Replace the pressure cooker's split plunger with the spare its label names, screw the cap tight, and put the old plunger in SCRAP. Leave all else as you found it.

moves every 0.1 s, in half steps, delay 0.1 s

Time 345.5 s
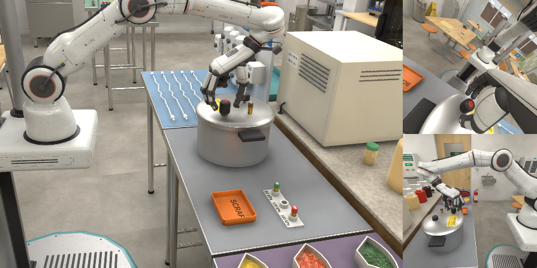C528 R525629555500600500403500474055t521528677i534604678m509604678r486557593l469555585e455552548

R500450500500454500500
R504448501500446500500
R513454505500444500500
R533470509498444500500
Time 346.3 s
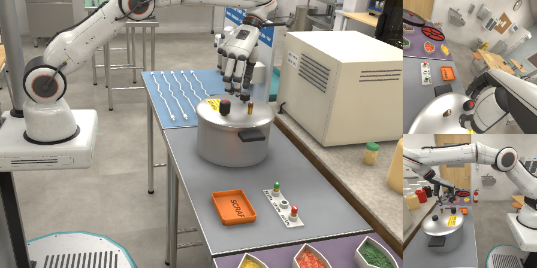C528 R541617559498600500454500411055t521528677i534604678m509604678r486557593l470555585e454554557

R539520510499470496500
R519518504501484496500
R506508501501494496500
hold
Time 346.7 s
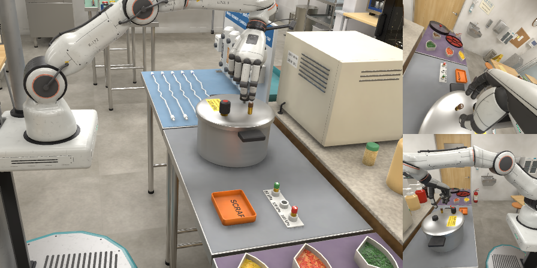C528 R546621560499600500468500405055t521528677i534604678m509604678r486557593l470555585e455555558

hold
hold
R501512494t501504500i500498501m500497500
R502524491t501506500i500496501m500495500
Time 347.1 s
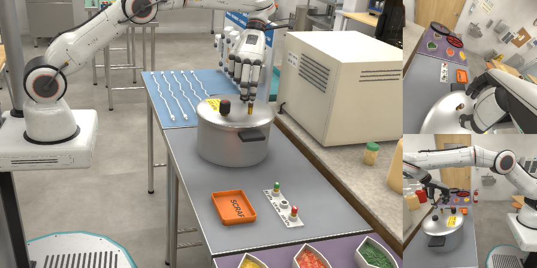C528 R546621560500600500468500405055t521528677i534604678m509604678r486557593l470555585e454555558

R503532493t500506500i500495500m500495500
R501530496t500506500i500493500m500495500
R497526497t500505500i500493500m500495500
R497518497t500505500i500494500m500495500
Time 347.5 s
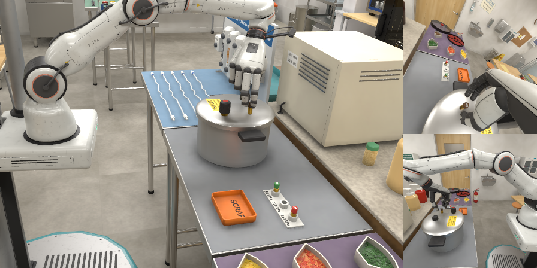C528 R547629559500600500468500405039t521537677i534596679m509597678r486557593l470555585e455556558

R498508498t500505500i500493500m500495500
Rt500506500i500493500m500495500
Rt500506500i500493500m500495500
Rt500506500i500493500m500495500
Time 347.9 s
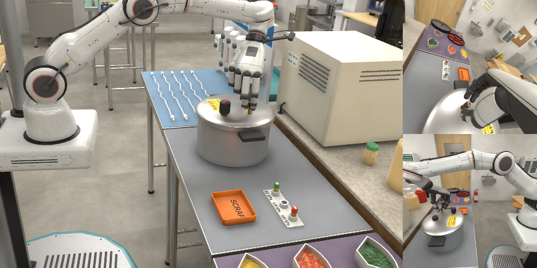C528 R547630559500600500468500405026t522542677i534589679m509591678r486557593l470555585e455556558

Rt500506500i500493500m500495500
Rt500506500i500493500m500494500
Rt500506500i500493500m500494500
Rt500506499i500493499m500494499
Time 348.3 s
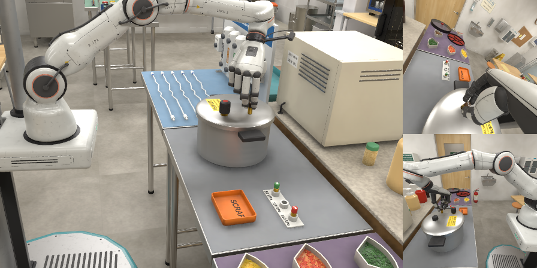C528 R547630559500600500468500405010t522550677i534579679m509583678r486557593l470555585e455556558

Rt500501499i500498499m500494499
Rt500504499i499497499m500499500
Rt501510497i499495498m500498498r500500498l500501498
Rt501512496i499494498m500497498r500500496l501500496
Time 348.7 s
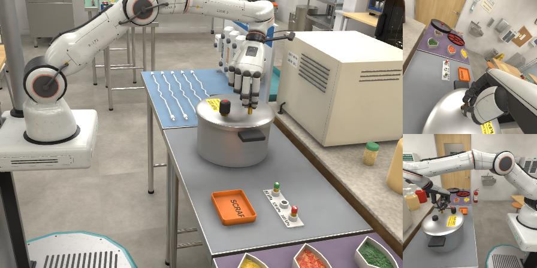C528 R547630559500600500468500405007t522551677i534577678m509581678r486557593l470555584e455556558

Rt501511497r500500496l501501496
Rt500509498m500495498r500500496l501501496
Rr500500496l501501496
Rr500501496
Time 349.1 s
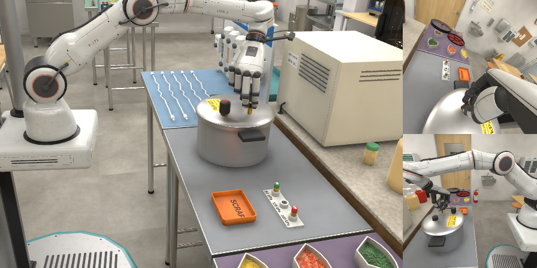C528 R547630559500600500468500405005t522553677i535576678m509582678r486557587l470557579e455556558

Rr500501496l500501497
Rr500501496l500501497
hold
Rt501509497r499501497l500501497
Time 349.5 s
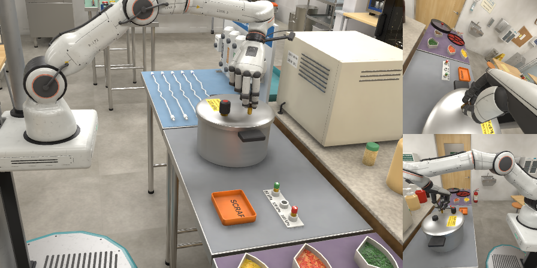C528 R547630559500600500468500405005t522553677i535576678m509582678r486558583l470558575e455556558

R498496498
R498478498r499502498l500501498
R498454498
R497436497
